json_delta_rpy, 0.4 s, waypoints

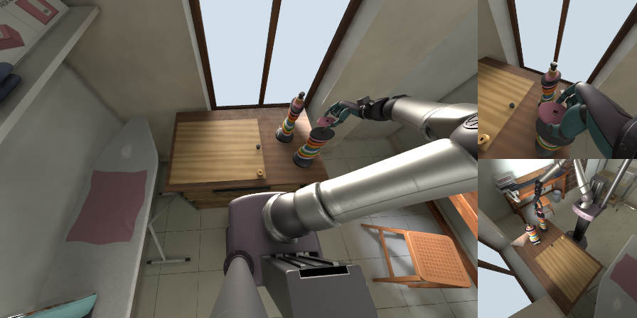R 456 -281 1163, 1 43 -90, 100 -2 0, 29, tips 14 15 124, 15 74 125, 7 45 62, -10 43 56, -22 42 51. Base. Camera 5 146 1712, 46 -3 -89, -7 -100 0

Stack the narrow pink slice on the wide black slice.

{"arm": {"position": {"x": -9.4, "y": -19.4, "z": -2.0}, "rotation": {"roll": 0.0, "pitch": 0.1, "yaw": 0.5}, "grip": 0.14, "thumb": {"thumb_x": 1.9, "thumb_y": 19.0, "thumb_z": -3.0}, "index": {"index_x": 2.2, "index_y": -16.7, "index_z": -3.4}, "middle": {"middle_x": 0.0, "middle_y": -0.7, "middle_z": 0.8}, "ring": {"ring_x": -0.3, "ring_y": -0.6, "ring_z": 0.2}, "little": {"little_x": 0.7, "little_y": -0.9, "little_z": 0.6}}, "base": {"forward": 0.1, "left": 0.6, "turn_left": 0.0}}
